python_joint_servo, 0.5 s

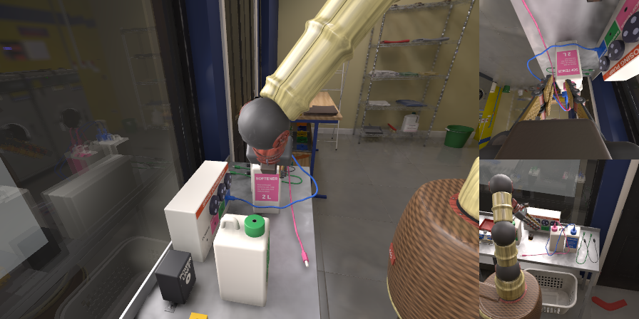R joints -28 10 36 95 -50 67 -41, 532 46 243, 14 -72 -68, 98 19 -1, 28. Torso joints 293. Camera 383 574 539, 39 -81 -44, -91 -41 -5
arm.servo_j([-0.485, 0.171, 0.636, 1.655, -0.867, 1.164, -0.719])
arm.gripper.move(0.028)
torso.move(0.293)

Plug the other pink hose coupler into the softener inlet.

arm.servo_j([-0.323, 0.021, 0.644, 1.877, -0.423, 0.654, -1.212])
